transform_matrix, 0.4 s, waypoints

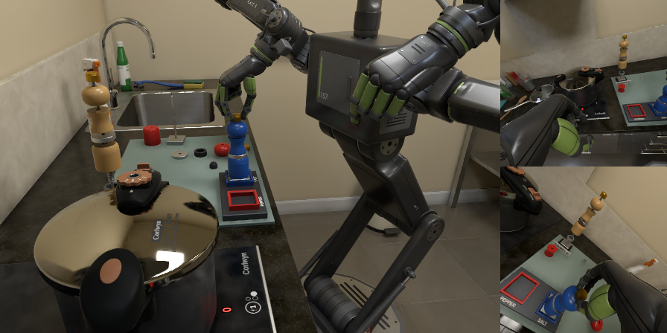R 390 5 201, 1 -3 -100, 94 -33 2, 14, tips 14 32 124, 24 60 125, 6 62 125, -10 43 56, -22 42 51. L 332 369 297, 1 -38 -92, -100 0 -1, 14, tips 15 -27 124, 15 -67 126, 6 -43 74, -10 -40 66, -22 -39 60. Base. Camera 747 791 487, -40 -80 -44, -89 45 0
right matrix: 0.334 0.942 0.010 0.390 0.942 -0.334 -0.027 0.005 -0.022 0.019 -1.000 0.201; gripper: 0.014; thumb: 0.014 0.032 0.124; index: 0.024 0.060 0.125; middle: 0.006 0.062 0.125; ring: -0.010 0.043 0.056; little: -0.022 0.042 0.051
left matrix: -0.004 -1.000 0.006 0.332 -0.924 0.002 -0.382 0.369 0.382 -0.007 -0.924 0.297; gripper: 0.014; thumb: 0.015 -0.027 0.124; index: 0.015 -0.067 0.126; middle: 0.006 -0.043 0.074; ring: -0.010 -0.040 0.066; little: -0.022 -0.039 0.060
base: 0.000 0.000 0.000

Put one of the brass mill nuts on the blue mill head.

right matrix: 0.899 0.439 0.013 0.391 0.439 -0.898 -0.028 0.005 0.000 0.031 -1.000 0.204; gripper: 0.000; thumb: 0.018 0.050 0.118; index: 0.022 0.051 0.122; middle: 0.006 0.054 0.122; ring: -0.010 0.043 0.055; little: -0.021 0.041 0.051
left matrix: -0.005 -1.000 0.006 0.332 -0.924 0.002 -0.382 0.369 0.382 -0.008 -0.924 0.298; thumb: 0.015 -0.026 0.124; ring: -0.010 -0.040 0.065; little: -0.021 -0.039 0.060
base: 0.000 0.000 0.001
